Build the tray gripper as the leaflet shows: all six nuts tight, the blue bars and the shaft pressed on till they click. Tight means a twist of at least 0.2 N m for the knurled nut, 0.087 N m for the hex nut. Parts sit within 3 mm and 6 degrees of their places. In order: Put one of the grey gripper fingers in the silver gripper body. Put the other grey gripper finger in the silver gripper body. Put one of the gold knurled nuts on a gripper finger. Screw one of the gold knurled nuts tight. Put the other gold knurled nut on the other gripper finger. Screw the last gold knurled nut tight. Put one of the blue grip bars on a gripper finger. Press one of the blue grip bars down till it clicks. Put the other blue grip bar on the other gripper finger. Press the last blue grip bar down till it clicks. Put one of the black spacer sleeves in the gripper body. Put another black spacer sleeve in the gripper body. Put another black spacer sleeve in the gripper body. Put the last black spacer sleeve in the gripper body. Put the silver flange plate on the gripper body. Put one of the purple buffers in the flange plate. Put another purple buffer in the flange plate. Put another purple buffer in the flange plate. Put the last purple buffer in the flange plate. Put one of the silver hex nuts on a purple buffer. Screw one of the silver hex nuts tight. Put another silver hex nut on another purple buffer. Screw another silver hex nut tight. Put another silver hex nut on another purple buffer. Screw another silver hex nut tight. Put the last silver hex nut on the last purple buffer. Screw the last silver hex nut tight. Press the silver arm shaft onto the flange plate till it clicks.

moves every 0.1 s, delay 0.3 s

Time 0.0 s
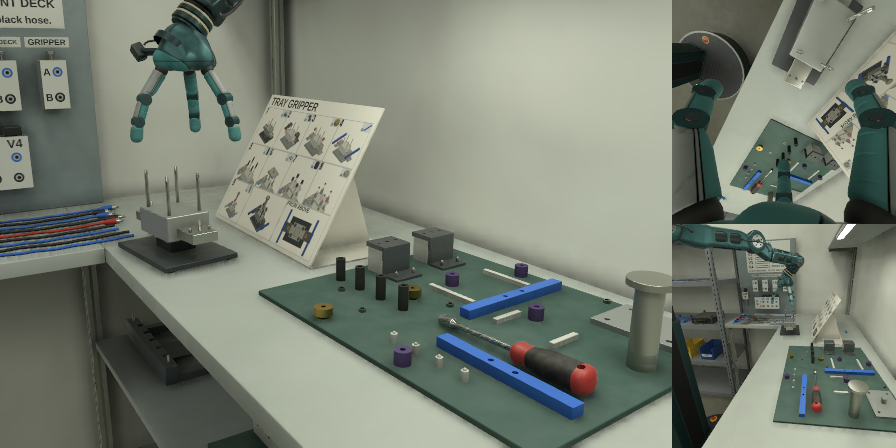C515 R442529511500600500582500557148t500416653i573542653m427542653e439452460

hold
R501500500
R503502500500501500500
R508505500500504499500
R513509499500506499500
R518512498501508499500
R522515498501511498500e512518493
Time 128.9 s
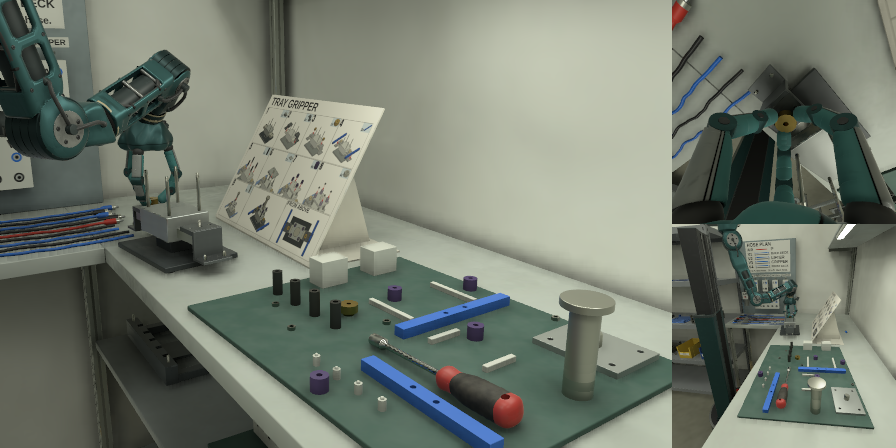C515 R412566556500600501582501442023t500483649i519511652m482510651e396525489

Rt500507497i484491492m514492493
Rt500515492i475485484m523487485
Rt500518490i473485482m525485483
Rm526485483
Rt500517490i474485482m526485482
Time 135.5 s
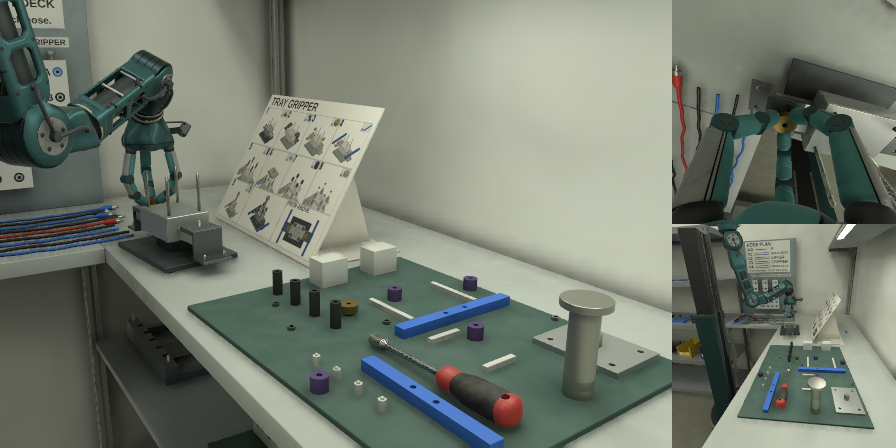C515 R413566556500600500540500408018t500485649i514508651m482510651e392527483

Rt500506497i490495495m511493495
Rt500499500i501500500m500500501
Rt500499500m499500500
R497500498500501500500t500498500i501500500m499501500
hold
R499501498500497500500i499499499
R499501498500485500500
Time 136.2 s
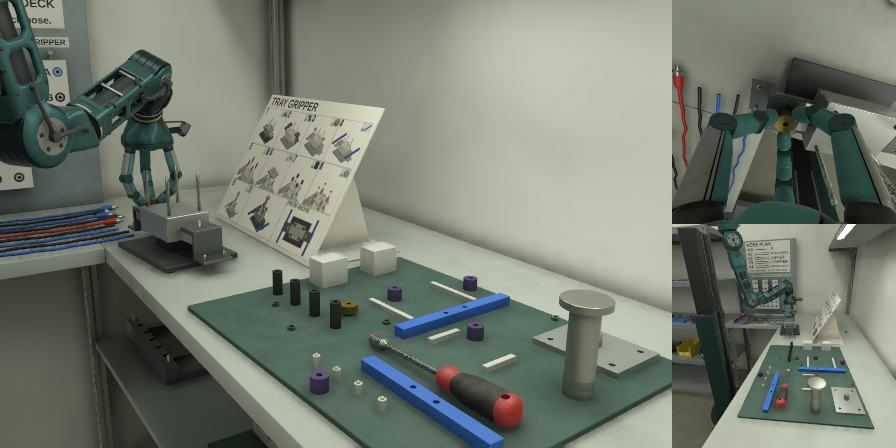C515 R413566556500600500539500408023t500483649i518510652m480511652e391527483

R499500499500474500500i497499498
R499500500500479501500
R499500500499491501500i497498498
hold
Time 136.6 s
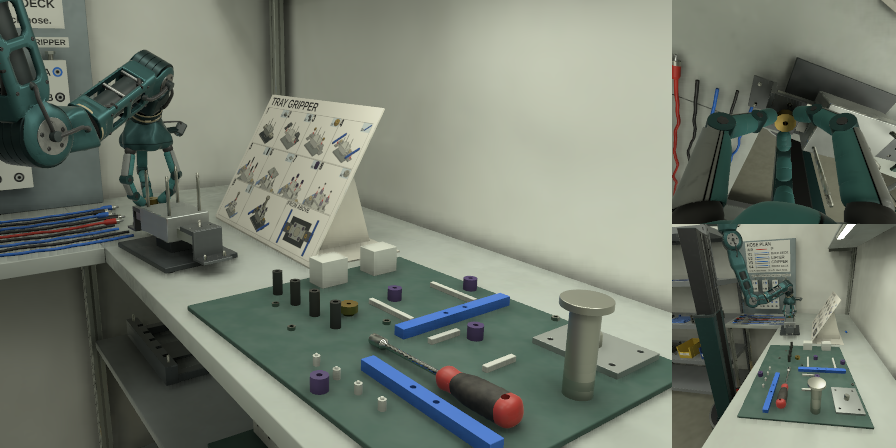C515 R412566556500600501551500414026t500482649i519511652m480512652e392527483

R499500499500500500500t500501499
Ri497498499
R500498500t500499500i498499499m499501500
R500489500t500493501i504502500m496502500
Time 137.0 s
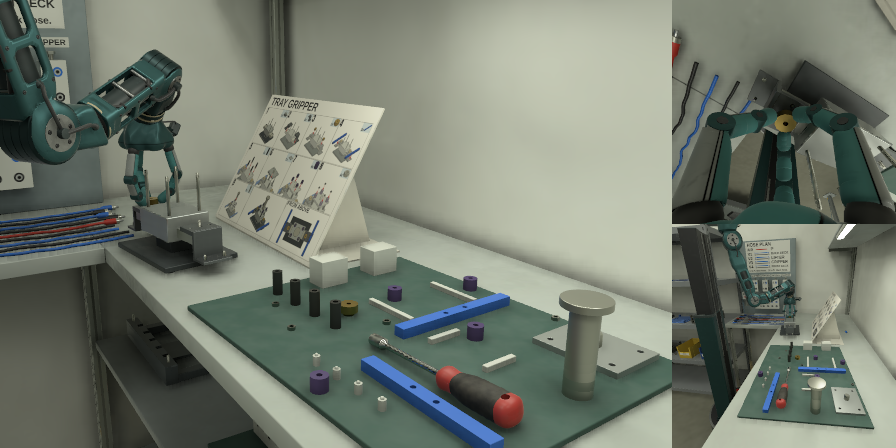C515 R412566556500600500563500422025t500481649i518510651m480512652e394526486

R500478500t500489502i506503500m496503500
R500463500t500491503i507504501m496502501
R502453499
R513454494500504500500
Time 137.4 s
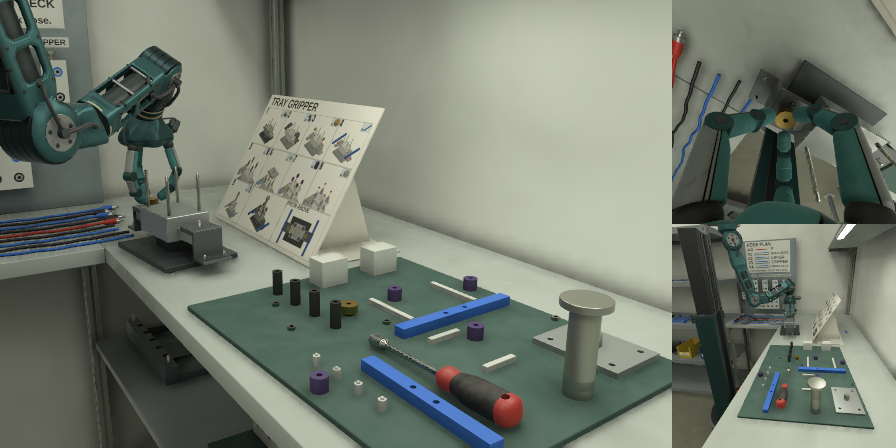C515 R412563556499600500563501422030t500478650i519511651m478513652e394526486

R526462488500509500500i501501501
R539478479500514500500
R545492472500517500500
R544499463501518499500
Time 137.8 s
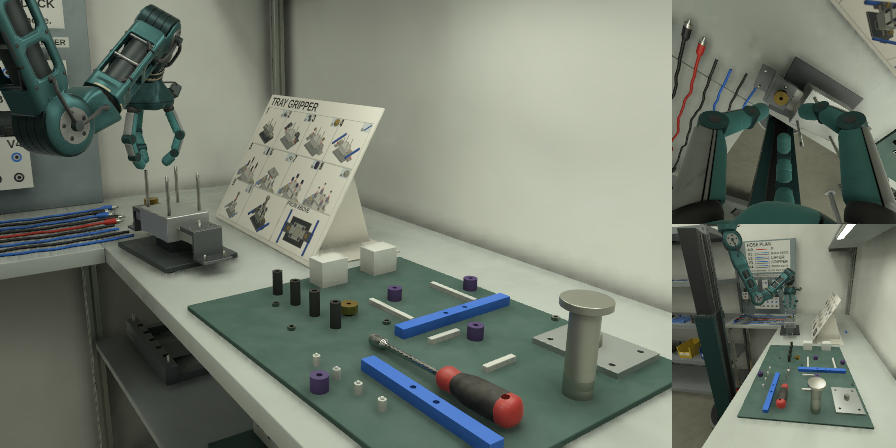C515 R415545554500600501560501420041t500471652i525514652m475514653e397524491

R539500457501518498500
R533501452501517497500
R531501450502517497500
R530501450502516496500
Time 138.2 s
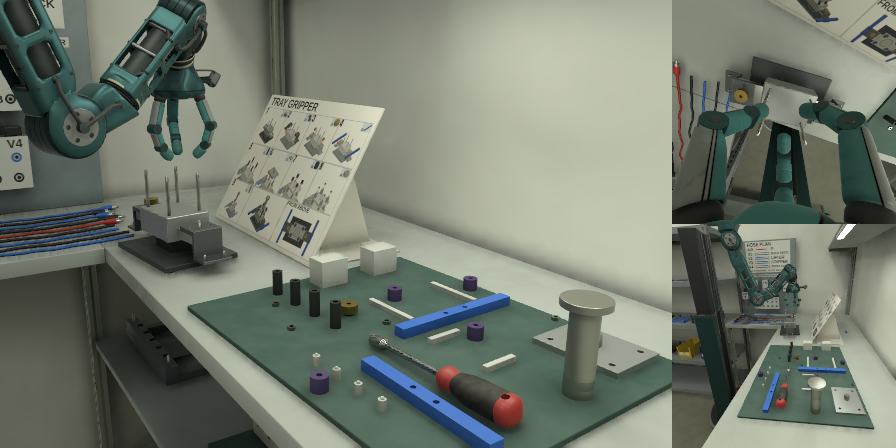C515 R433541541500600503539502408042t500471652i525515652m475514653e403524488

R531501451502514496500
R532503451502511495500
R533505452501508495500
R534510454499506496500
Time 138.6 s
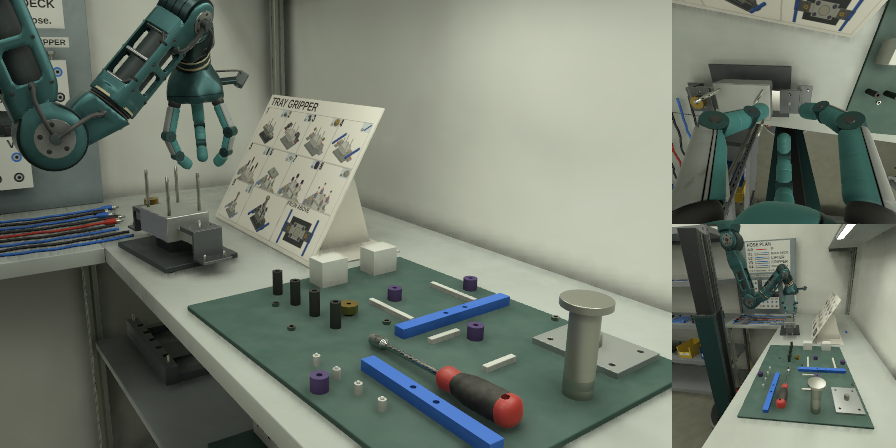C515 R446541521505600505516504401042t500471652i525515652m475514653e401527477

R535516457498504498500
R536524462497503500500
R537530467497502502500
R538532469497501504500
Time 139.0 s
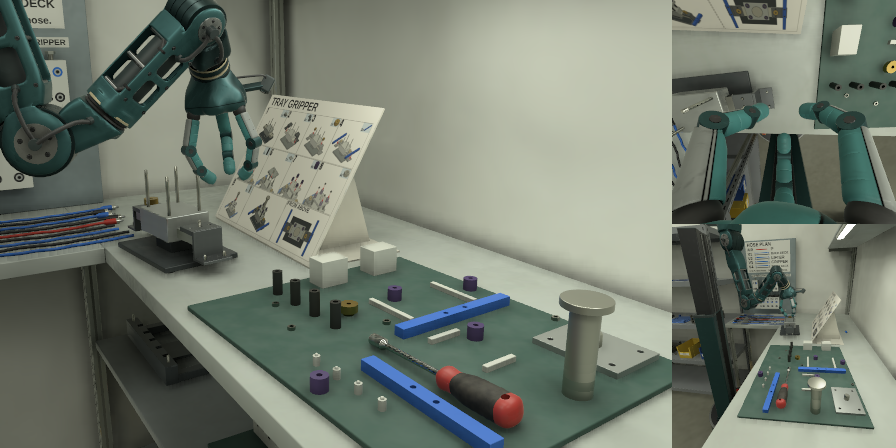C515 R460544501511599506505505400042t500471652i525515652m475514653e401527471

R538530469497501505500
R538525469497502504500
R537520469498502504500
R535515469499502503500
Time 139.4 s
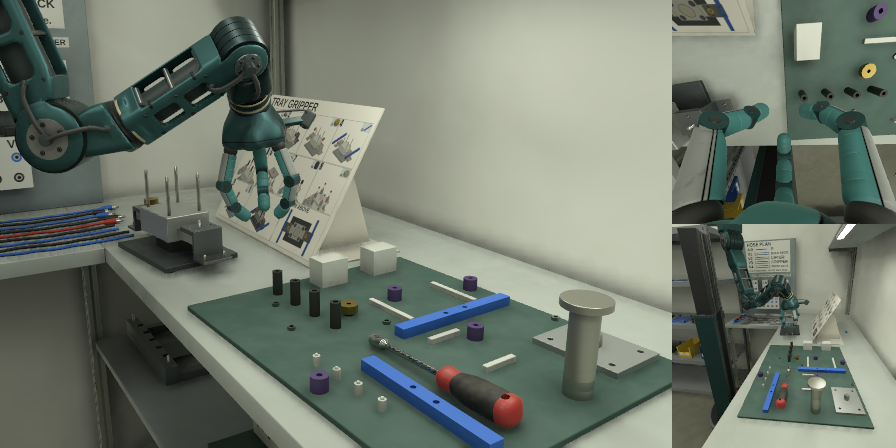C515 R475556487506600503502502400042t500471652i525515652m475514653e409525467

R535511468
R534509468499501501500
R533508470
R527507475500501500500
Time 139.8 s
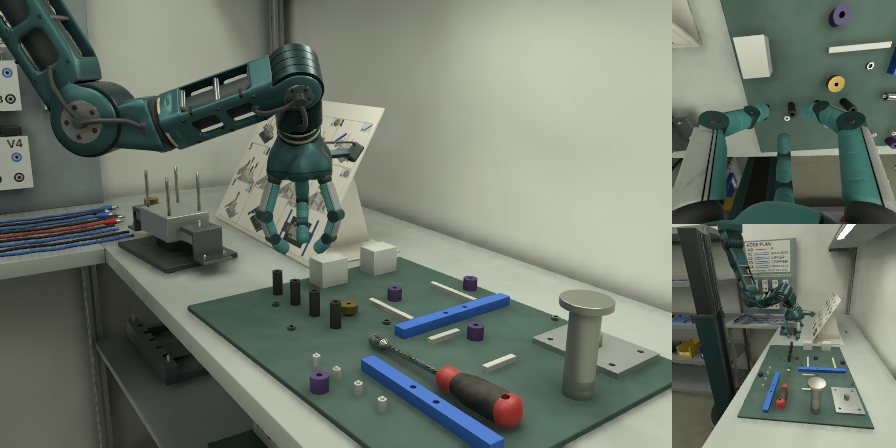C515 R489565474500600501500501400042t500471652i525515652m475514653e423519463

R520505481
R511503490
hold
R500500500
